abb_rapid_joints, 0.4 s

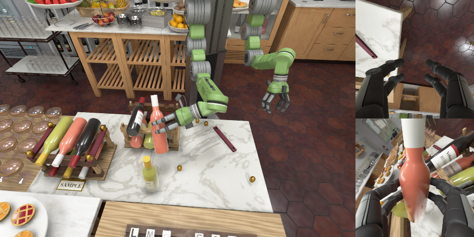R joints 15 8 51 47 73 119 -14, 493 -547 245, -24 -88 -41, -66 46 -59, 49, tips 18 -32 146, 18 33 146, -18 34 146, -18 -32 146. L joints -17 -12 52 85 136 126 51, 533 58 164, 38 -11 -92, 22 98 -3, 44, tips 18 30 146, 18 -30 146, -18 -30 147, -18 31 147. Torso joints 741. Base. Camera 979 -653 809, -64 25 -73, 36 93 0
T_ROB_R: MoveAbsJ [15.1,7.6,50.9,47.2,73.0,119.3,-14.1], vmax, fine, tool0;
T_ROB_R: g_MoveTo 49.0;
T_ROB_R: Set_thumb [18.1,-31.5,145.6];
T_ROB_R: Set_index [18.4,33.5,146.0];
T_ROB_R: Set_middle [-18.4,34.0,146.1];
T_ROB_R: Set_ring [-18.4,-32.0,145.7];
T_ROB_L: MoveAbsJ [-17.1,-12.3,51.7,84.7,135.7,125.7,50.7], vmax, fine, tool0;
T_ROB_L: g_MoveTo 43.6;
T_ROB_L: Set_thumb [18.5,29.7,146.4];
T_ROB_L: Set_index [18.4,-30.0,146.5];
T_ROB_L: Set_middle [-18.4,-30.1,146.6];
T_ROB_L: Set_ring [-18.4,30.5,146.8];
Set_torso [740.6];
Set_base [0.0,0.0,0.0];

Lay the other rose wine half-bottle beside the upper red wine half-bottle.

T_ROB_R: MoveAbsJ [17.7,-3.9,56.3,61.1,75.6,122.1,-5.8], vmax, fine, tool0;
T_ROB_R: g_MoveTo 34.1;
T_ROB_R: Set_thumb [18.2,6.3,129.5];
T_ROB_R: Set_index [18.4,-19.6,118.3];
T_ROB_R: Set_middle [-18.4,-19.2,118.6];
T_ROB_R: Set_ring [-18.4,19.8,118.2];
T_ROB_L: MoveAbsJ [-17.1,-12.4,51.7,84.8,135.7,125.6,50.8], vmax, fine, tool0;
T_ROB_L: g_MoveTo 43.7;
T_ROB_L: Set_index [18.4,-30.2,147.0];
T_ROB_L: Set_middle [-18.4,-30.5,146.8];
T_ROB_L: Set_ring [-18.4,30.7,146.9];
